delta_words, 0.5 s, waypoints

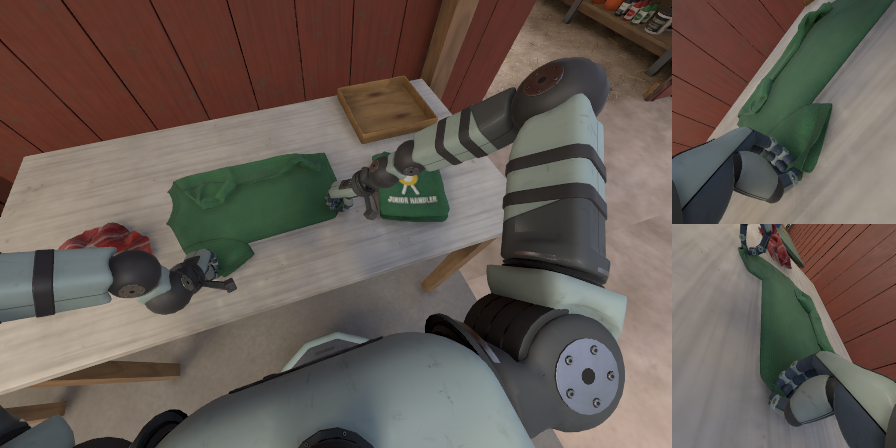R 12 603 397, 0 100 0, -94 0 34, 5, tips 14 35 101, 17 51 103, 3 54 104, -11 53 102. L -296 603 210, 0 100 0, 30 0 -95, 5, tips 14 -35 101, 17 -51 103, 3 -54 104, -10 -53 102. Base. Head -18 60. Camera 1415, 0 87 50, 100 0 0

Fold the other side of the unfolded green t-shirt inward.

R left 3 down 2 away 1 tipaway 0 close 5t500504499i500495499m500497500r500496500 L left 2 down 2 away 4 tipaway 0 close 5t500496500i500504500m500503501r500504500 E499500
